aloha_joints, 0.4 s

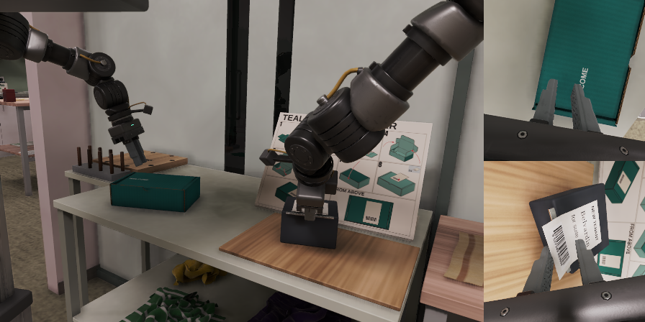R joints -6 70 -70 116 35 -38 -27, 315 -436 105, 64 -4 -77, 76 -5 64, 30. L joints 61 14 -85 59 -56 -8 35, 580 64 114, 6 -37 -93, -100 1 -7, 20. Torso joints 945. Base. Camera -385 -404 350, 96 16 -22, 17 -99 3
[1.067, 0.238, -1.486, 1.028, -0.976, -0.131, 0.612, 0.18, -0.098, 1.228, -1.227, 2.027, 0.618, -0.669, -0.475, 0.27, 0.945, 0.000, 0.000, 0.000]

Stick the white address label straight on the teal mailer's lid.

[1.066, 0.238, -1.486, 1.028, -0.975, -0.132, 0.611, 0.18, -0.101, 1.227, -1.228, 2.028, 0.625, -0.668, -0.480, 0.27, 0.945, 0.000, 0.000, 0.000]
